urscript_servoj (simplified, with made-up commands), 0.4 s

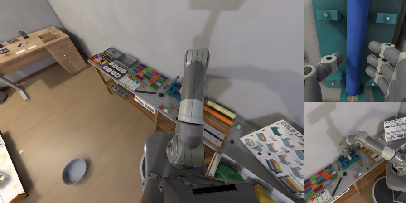R joints 12 57 -13 83 4 49 -1, 651 -227 63, 0 -1 -100, 72 -69 1, 49, tips 0 -37 176, 30 35 178, 0 35 178, -30 36 178. Torso joints 847. Base. Camera 10 151 897, 54 -4 -84, -8 -100 0
servoj([0.2092, 0.9951, -0.2325, 1.4443, 0.0633, 0.8495, -0.0112])
rq_move(173)
set_thumb([0.000, -0.037, 0.176])
set_index([0.030, 0.035, 0.178])
set_middle([0.000, 0.035, 0.178])
set_ring([-0.030, 0.036, 0.178])
set_torso([0.847])
set_base([0.000, 0.000, 0.0000])

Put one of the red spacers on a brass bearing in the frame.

servoj([0.1814, 0.8693, -0.2560, 1.5060, 0.0207, 0.9303, -0.0184])
set_base([0.000, 0.000, 0.0002])
